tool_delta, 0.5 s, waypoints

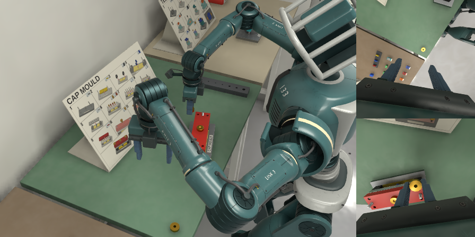R 52 932 1073, -1 100 0, 16 0 99, 29. L -57 744 666, 0 100 0, 99 0 -16, 68. Base. Camera 1046, 0 68 74, 100 -1 0

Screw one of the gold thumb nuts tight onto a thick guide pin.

R466385485501500411472 L500500500 B500500500
